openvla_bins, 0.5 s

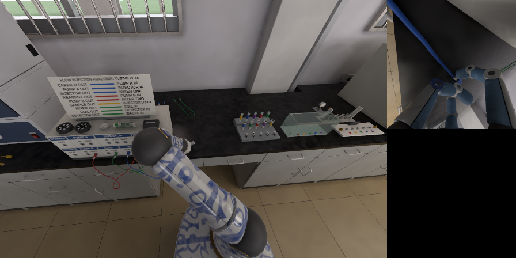R -52 120 908, 6 16 98, 8 -98 16, 27, tips 0 29 102, 15 9 133, -16 9 133. Base. Head -5 47. Camera 747, 0 -68 -73

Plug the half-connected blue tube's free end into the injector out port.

128 128 128 128 128 128 16 128 128 127 112 119 116 145 119 116 128 128 128 128 128
